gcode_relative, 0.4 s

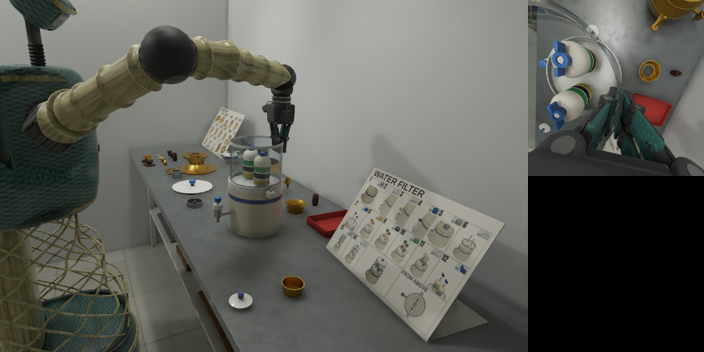R 732 -431 290, 0 0 -100, 100 -9 0, 6. Base. Camera 84 -1402 557, 50 81 -31, 86 -51 4

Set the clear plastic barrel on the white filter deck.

G91 G1 X-0.5 Y0.0 Z-1.0 A0.0 B0.0 C0.0 S0.0
